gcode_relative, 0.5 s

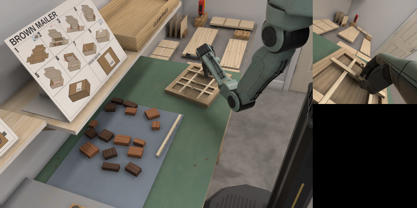R 409 -487 39, 1 -5 -100, -19 -98 5, 6, tips 20 43 148, 31 68 150, 8 68 149, -13 52 68. Base. Camera 122 996 1050, 30 -71 -64, -93 -36 -3

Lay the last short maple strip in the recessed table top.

G91 G1 X-0.6 Y3.3 Z-1.3 A0.0 B0.0 C0.0 S0.0
